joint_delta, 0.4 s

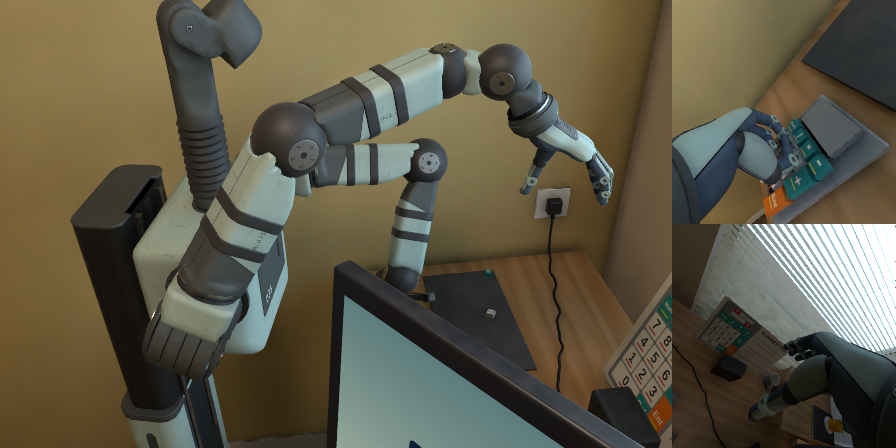R joints 155 -15 32 59 39 -54 -5, 561 13 565, 0 0 -100, 100 0 0, 81, tips 13 -10 103, 18 89 104, 3 90 105, -11 90 102. L joints 93 19 26 118 66 12 112, 283 322 25, 2 0 -100, 28 -96 0, 0, tips 15 -33 89, 18 -41 89, 6 -36 58, -8 -34 52. Torso joints 735. Base. Camera 401 -822 1065, -16 81 -56, 99 16 -6

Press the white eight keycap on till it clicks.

R503501501502501500500500 L532513498516500489485500t500500501i499499500m500500500r500500499 B500500500
